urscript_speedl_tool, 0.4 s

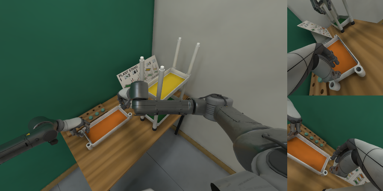R -107 549 465, -2 100 9, -69 -8 72, 20, tips 16 33 134, 26 69 135, 7 69 135, -11 44 72. L -360 682 360, 6 100 4, -71 7 -70, 20, tips 16 -32 134, 26 -69 135, 7 -68 135, -11 -43 71. Base. Head -15 45. Camera 774, 0 71 70, 100 0 0

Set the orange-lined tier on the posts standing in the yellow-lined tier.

speedl(in_tool([0.012, 0.027, 0.235, 0.02, 0.08, -0.01]), a=5) # right
rq_move(205) # right
set_thumb([0.000, 0.000, 0.000]) # right
set_index([0.000, 0.000, 0.000]) # right
set_middle([0.000, 0.000, 0.000]) # right
set_ring([0.000, 0.000, 0.000]) # right
speedl(in_tool([0.000, 0.010, 0.051, 0.02, -0.02, 0.02]), a=5) # left
rq_move(206) # left
set_thumb([0.000, 0.000, 0.000]) # left
set_index([0.000, 0.000, 0.000]) # left
set_middle([0.000, 0.000, 0.000]) # left
set_ring([0.000, 0.000, 0.000]) # left
set_base([0.000, 0.000, 0.000])
set_head([0.00, 0.00])
